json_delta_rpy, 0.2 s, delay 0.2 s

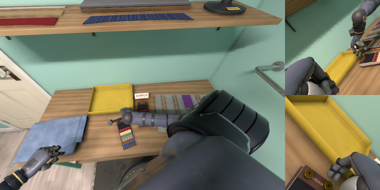R 463 -198 52, 0 0 -100, 94 -35 0, 32, tips 15 24 124, 24 71 126, 6 70 125, -10 40 62, -22 40 55. L 451 176 191, 18 -46 -87, -30 81 -50, 0, tips 21 -44 80, 18 -48 125, 6 -44 75, -10 -40 66, -22 -38 60. Base. Head -42 52. Camera 105 -51 795, 46 -41 -79, -67 -74 0

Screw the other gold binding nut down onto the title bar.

{"right": {"position": {"x": 0.0, "y": -0.7, "z": -1.5}, "rotation": {"roll": -0.1, "pitch": 0.4, "yaw": 20.1}, "grip": 0.23, "thumb": {"thumb_x": -0.1, "thumb_y": 4.3, "thumb_z": 0.0}, "index": {"index_x": -0.1, "index_y": -6.4, "index_z": 0.0}, "middle": {"middle_x": 1.0, "middle_y": -5.1, "middle_z": 0.0}, "ring": {"ring_x": 0.0, "ring_y": -0.1, "ring_z": 1.8}, "little": {"little_x": -0.6, "little_y": 0.3, "little_z": 2.1}}}
